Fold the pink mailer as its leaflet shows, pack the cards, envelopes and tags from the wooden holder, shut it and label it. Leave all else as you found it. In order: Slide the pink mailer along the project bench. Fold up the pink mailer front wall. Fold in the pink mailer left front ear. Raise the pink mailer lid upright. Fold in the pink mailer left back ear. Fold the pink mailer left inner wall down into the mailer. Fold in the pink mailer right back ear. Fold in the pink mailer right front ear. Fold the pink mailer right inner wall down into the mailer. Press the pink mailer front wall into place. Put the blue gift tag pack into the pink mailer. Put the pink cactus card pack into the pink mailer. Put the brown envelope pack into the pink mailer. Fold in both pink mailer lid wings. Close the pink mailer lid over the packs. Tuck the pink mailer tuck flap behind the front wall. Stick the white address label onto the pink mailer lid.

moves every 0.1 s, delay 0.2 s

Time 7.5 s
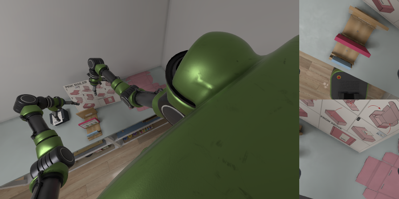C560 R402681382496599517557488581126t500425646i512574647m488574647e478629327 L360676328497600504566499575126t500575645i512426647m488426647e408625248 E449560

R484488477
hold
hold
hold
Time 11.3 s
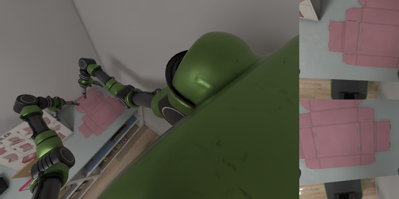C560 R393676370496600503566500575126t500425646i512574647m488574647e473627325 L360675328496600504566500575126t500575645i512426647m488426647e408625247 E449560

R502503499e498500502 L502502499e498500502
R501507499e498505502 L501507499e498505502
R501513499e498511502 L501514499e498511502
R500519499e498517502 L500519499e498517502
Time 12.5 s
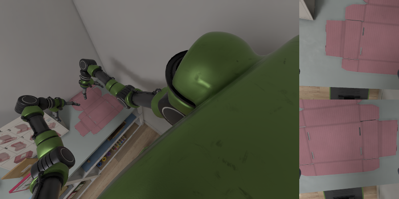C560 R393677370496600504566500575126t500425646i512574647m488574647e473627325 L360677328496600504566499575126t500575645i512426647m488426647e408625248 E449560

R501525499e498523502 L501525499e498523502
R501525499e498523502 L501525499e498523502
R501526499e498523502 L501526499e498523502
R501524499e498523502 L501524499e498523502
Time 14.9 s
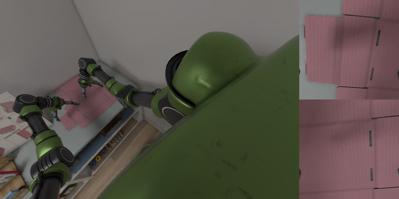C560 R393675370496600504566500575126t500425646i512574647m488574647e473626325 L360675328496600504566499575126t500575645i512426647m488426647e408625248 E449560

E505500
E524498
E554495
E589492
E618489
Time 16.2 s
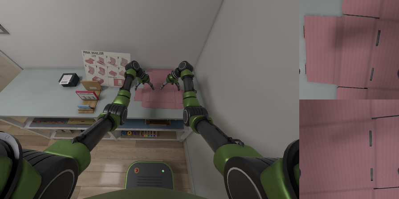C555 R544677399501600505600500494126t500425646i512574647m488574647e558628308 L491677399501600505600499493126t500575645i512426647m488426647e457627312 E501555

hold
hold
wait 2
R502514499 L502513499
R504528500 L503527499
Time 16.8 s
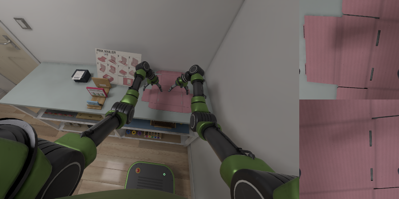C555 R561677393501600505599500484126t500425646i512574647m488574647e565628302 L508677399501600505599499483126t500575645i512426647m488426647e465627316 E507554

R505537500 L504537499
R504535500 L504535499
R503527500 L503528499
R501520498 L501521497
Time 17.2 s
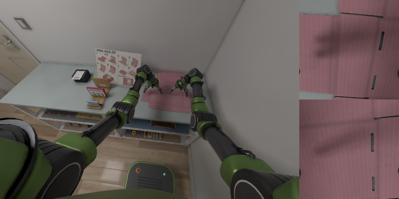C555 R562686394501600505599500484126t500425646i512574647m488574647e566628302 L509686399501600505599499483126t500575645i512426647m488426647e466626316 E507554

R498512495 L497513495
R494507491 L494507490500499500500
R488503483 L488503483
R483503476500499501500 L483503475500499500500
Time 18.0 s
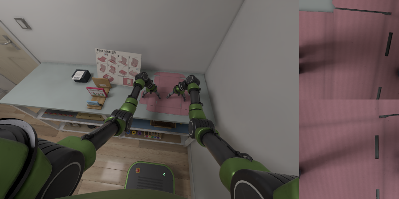C554 R557693387501600506599500485126t500425645i512574646m488575646e564634296 L504693392501600506599500484126t500576645i512426647m488426646e463634309 E507554

R478503467499499500500 L477502467
R478503467m500497501 L477502467499499500500
R478503467 L477502467
R478502467m500496501 L477502467
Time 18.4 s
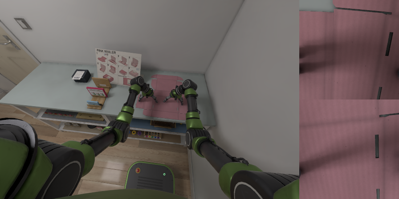C554 R551693378501600506599500485126t500425645i512574646m488576646e560643286 L498693383501600506599500485126t500576645i512426647m488426647e458643298 E507554

R478502468 L478503468t500499501
R478502468i500499500 L478503467t500498501
R478503468500499501500m500497502 L478502467499499500500
R478503467 L477502467
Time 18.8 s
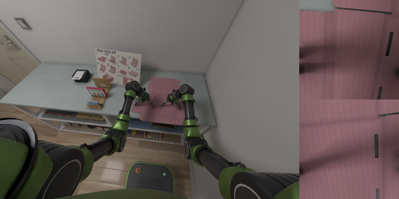C554 R543693367501600506599500485126t500424645i512574646m488575646e557648276 L489693371501600506599500485126t500576645i512426647m488426646e454650288 E507554

R478503467m500496502 L477503467
R479503469499499500500i500499501 L479503469
R486503478m500495502 L485503477
Rt500501501
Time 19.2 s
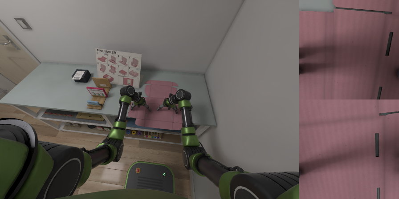C554 R536693358501600506599500486126t500424645i512574646m488575646e555653267 L483693362501600506599500486126t500576645i512426647m488426647e451654278 E507554

R498503495499500501500
Rt500502501 L498502498
Rm500495502
Ri500500499 L498501496t500495500i500505500m500505500
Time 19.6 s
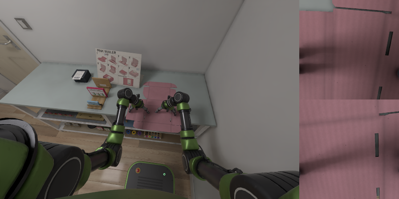C554 R533693353501600506599500487126t500424646i512574647m488575646e554654263 L480693357500600506599500486126t500575646i512426646m488426646e449655273 E507554

R500505499i500500499 L499492490502500499500t500487500i500512500m500512500
R500508500 L501483481505500498500i500512500m500513500
R501510501500499500500t500502500m500494502 L505479466510502497500t500488500i500511500m500512500
R502511502i500500501 L509483452515503496500t500489500i500511500m500512500
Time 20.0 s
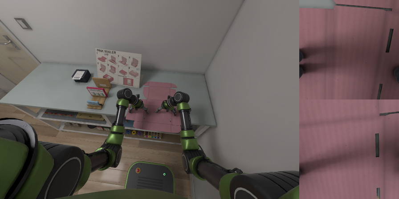C554 R533693353501600505599500487126t500425646i512574646m488575646e554654263 L479692355501600506599500486116t500567646i512434647m488434647e449656272 E507554

R502511502m500493503 L512490443518504495500t500489500i500511500m500512500
R502511502500499501500i500499501m500492503 L514495440520505495500t500489500i500511500m500511500
Ri500499501 L515499441521505494500i500505500m500506500
L517503443522505494500t500478498i500517499m500517499
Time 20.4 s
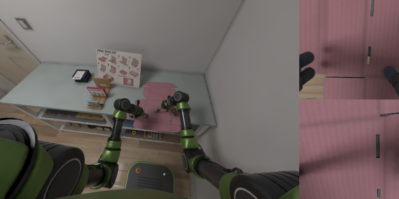C554 R533694354501600505599499487126t500424645i512575646m488576646e554654265 L482687343506598521599498483092t500555646i512446647m488447647e447659254 E507554

Rt500503502m500491504 L518508447522505494500t500498500i500502500m500503500
Ri500498501 L520513451521506495500m500499500
Rm500490504 L522520457521506495500i500495500
L525526463521506494500
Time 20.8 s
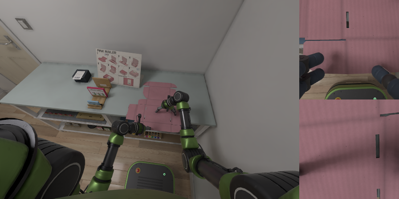C554 R533694355501600505599499487126t500424645i512575647m488576646e554654266 L487687324514588545597496477063t500539645i512459647m488460646e438654222 E507554

Ri500499500 L528533474521506494500
Rt500504502 L531537485521507493500
Ri500499500m500490503 L534538500521508493500
L535535511521508494500
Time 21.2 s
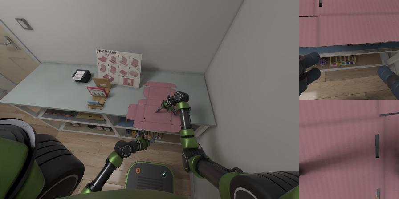C554 R533694355501600505599499487126t500424645i512574647m488575646e554654266 L496695310523573564595497469076t500547646i512454647m488454646e419645209 E507554

Rm500489504 L534525519520507494500
L532512522518507494500
Rt500505502 L526496518513505496500
Rm500488504 L521484512508504497500
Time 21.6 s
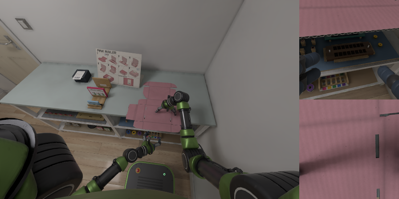C554 R533694355501600505599500487126t500424645i512574647m488575646e554654266 L509707312536551578591499459076t500547646i512454647m488454646e415648219 E507554

L518475504503502500500
Ri500498500 L518472499498501501500
Rm500487505 L521469499495501502500
Rt500505502 L523469503494501503500
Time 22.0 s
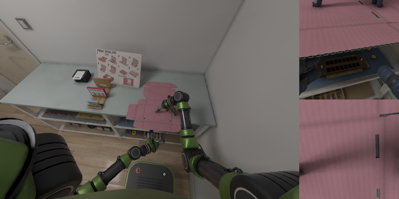C554 R533694355501600505599500487126t500424645i512574646m488575646e554654266 L516701316541542581589500455077t500547646i512453646m488454646e418650224 E507554

Ri500498501 L524470508492500505500i500502500
Rm500486505 L524472514491500506500i500503500
L520476521489500506500
Rm500485505 L516479528489500507500i500504501
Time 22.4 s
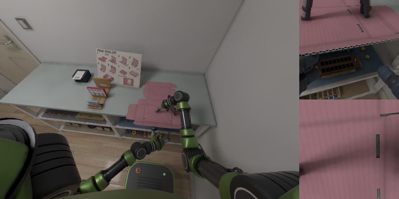C554 R534694355501600505599500488126t500425646i512574646m488576646e555654266 L524692315540550577589499455077t500547646i512451646m488454646e418651228 E507554

L511486533489500507500i500504501
Rt500505502 L508493536490501506500i500504501
Rm500484505 L505500535491501505500
Ri500499501 L503504529492501504500
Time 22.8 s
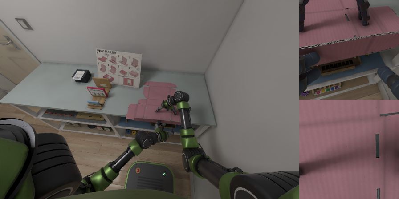C554 R533694355501600506599500488126t500425645i512574646m488576646e554654266 L529686324535563570589500455076t500547646i512454647m488454646e428656234 E507554

L500503512497501502500
Rt500506502m500484505 L494500494502501499500i500498500
L483500476508501497500i500497500
Rm500483505 L471504465511500495500i500496500
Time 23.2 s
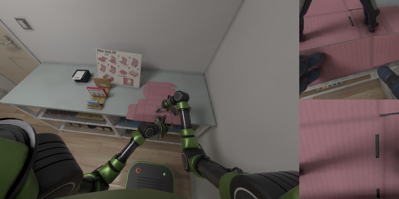C554 R533694355501600505599499487126t500424645i512574647m488575646e554654266 L529686331533568565589500455074t500547646i512458647m488454646e437658240 E507554

L458511464513500494500i500495500
L452515470512500494500i500495500
L463513482508500496500i500497500
L481507492i500499500
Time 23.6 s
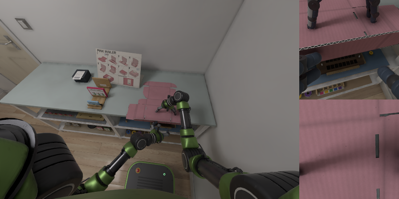C554 R533694355501600505599499488126t500424645i512574647m488575646e554654266 L519688320537558573589500454076t500547646i512455647m488454646e425654228 E507554

Rm500482505 Li500501500
Rt500507502 L500501501
Rt500507503 L500501501500500500500
Rm500481506
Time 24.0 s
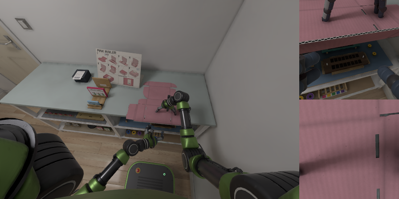C554 R533694355501600506599499488126t500424645i512574647m488575646e554654266 L512690317539553576589500454076t500547646i512453647m488454646e419649218 E507554

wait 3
Ri500499500m500480506
L501501501
L502502502
Rt500508503 L503502503
hold
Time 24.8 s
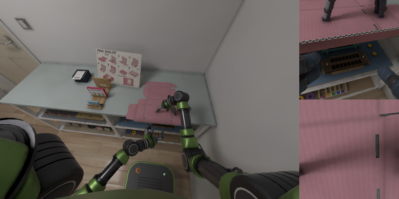C554 R533694355501600506599499488126t500424645i512574647m488575646e554654266 L512690317539552576589500454076t500547646i512454647m488454646e419649218 E507554

Rm500479506 L501501501
hold
Rt500508504m500479507
L503500501
Rm500478507 L513499502
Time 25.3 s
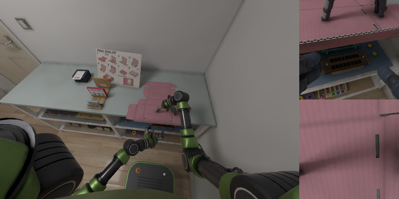C554 R533694355501600506599499488126t500425645i512574646m488575646e554654266 L512690317539552576589500454076t500547646i512454647m488454646e419649219 E507554

L526497504499500500500
Rt500508503 L533494507498500501500
Ri500500501m500478506 L535492509496500502500
L531491513494500503500
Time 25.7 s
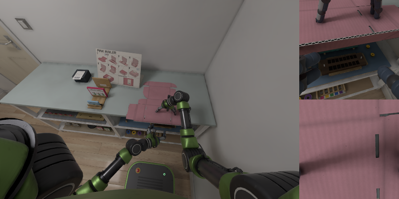C554 R534693355501600506599500488126t500425646i512574647m488575647e554654266 L516690318539553576589500455076t500547646i512454647m488454646e419650222 E507554

L526490517493500503500
L519491523492500504500
Ri500500499m500477506 L512493528491500504500
Rt500508502 L507498530491500505500
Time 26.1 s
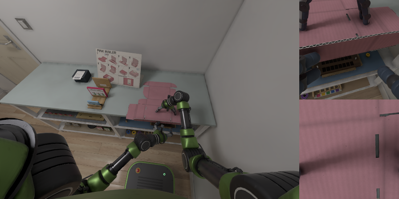C554 R533693355501600506599500488126t500425646i512574647m488575647e554654266 L526687321537558573589500455076t500547646i512454647m488454646e426655232 E507554

Ri500500499 L505502530492500504500i500499500
L503505527493500504500
L503506523494500503500
L502508519494501503500
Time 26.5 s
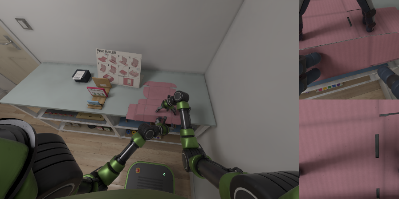C554 R533694355502600505599499488126t500425645i512574646m488575647e554654266 L530686330533567567589500455076t500547646i512455646m488454646e436658239 E507554

L502509517494501503500
Lm500498501
Rt500508503m500477505 L502507510m500497502
L502507508499502499500m500496503
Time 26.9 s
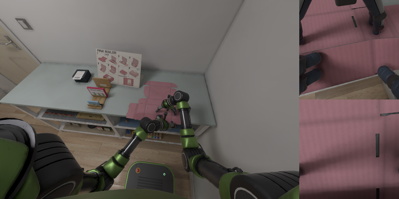C554 R534694356502600506599499487126t500425645i512574646m488574647e554654266 L530687336529574561590501456074t500547646i512455646m488456645e442658245 E507554

Li500497501m500495503
Rm500477506 Lm500494503
L502506506501503498500i500496501
L500502498504504496500m500493503
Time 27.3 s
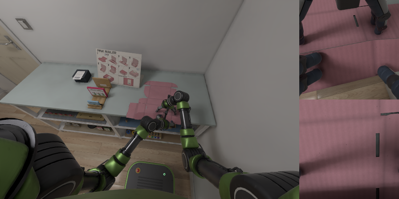C554 R534694356502600506599499487126t500426645i512574646m488574646e554654267 L530687337528575560590501457074t500547646i512456646m488457645e443659247 E507554

Rm500476506 L498498489508505494500m500492503
Rt500507504 L494496480510505493500i500496500m500492502
Rm500476507 L489497475510504494500i500500499
R499512496i500500501 L483499474509503495500
